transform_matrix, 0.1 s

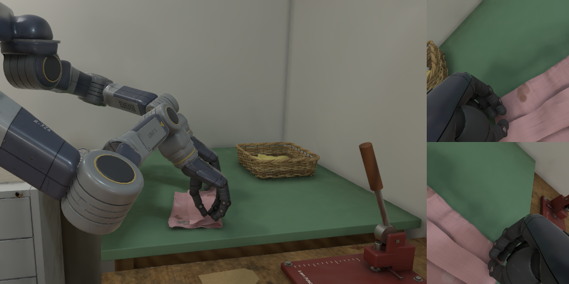R 498 91 30, -3 0 -100, 99 14 -3, 3, tips 16 40 122, 21 56 124, 4 61 124, -12 62 122, -28 64 110. L 489 285 29, -2 0 -100, -100 -5 2, 8, tips 16 -37 122, 21 -58 124, 4 -63 124, -12 -65 121, -28 -67 110. Base. Camera 472 -776 385, 4 98 -21, 100 -4 2
right matrix: -0.135 0.990 -0.034 0.498 0.991 0.135 -0.002 0.091 0.002 -0.034 -0.999 0.030; gripper: 0.003; thumb: 0.016 0.040 0.122; index: 0.021 0.056 0.124; middle: 0.004 0.061 0.124; ring: -0.012 0.062 0.122; little: -0.028 0.064 0.110
left matrix: 0.053 -0.998 -0.024 0.489 -0.999 -0.053 0.000 0.285 -0.001 0.024 -1.000 0.029; gripper: 0.008; thumb: 0.016 -0.037 0.122; index: 0.021 -0.058 0.124; middle: 0.004 -0.063 0.124; ring: -0.012 -0.065 0.121; little: -0.028 -0.067 0.110
base: 0.000 0.000 0.000

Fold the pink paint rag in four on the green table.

right matrix: -0.135 0.990 -0.035 0.498 0.991 0.135 -0.003 0.091 0.001 -0.035 -0.999 0.019; gripper: 0.008; thumb: 0.015 0.032 0.125; index: 0.021 0.062 0.126; middle: 0.004 0.062 0.125
left matrix: 0.053 -0.998 -0.033 0.489 -0.999 -0.053 -0.001 0.285 -0.001 0.033 -0.999 0.017; gripper: 0.012; thumb: 0.015 -0.029 0.124; index: 0.021 -0.064 0.125; middle: 0.004 -0.064 0.125
